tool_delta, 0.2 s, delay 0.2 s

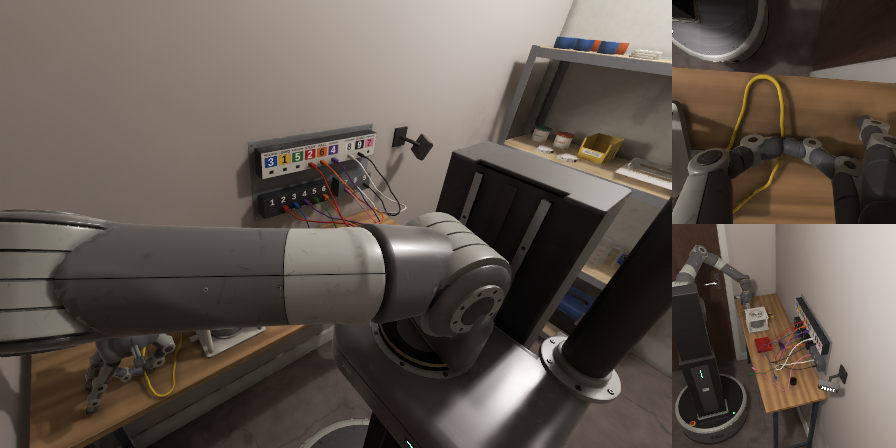R -396 723 436, -2 100 -1, -79 -2 -61, 0, tips 0 -12 159, 30 101 174, 0 7 162, -30 97 175. Base. Camera 1562, 4 55 84, 100 -7 0

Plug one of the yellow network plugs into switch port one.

R501505512500500495500t500521485i500496502m500467473r500497501 B500500500
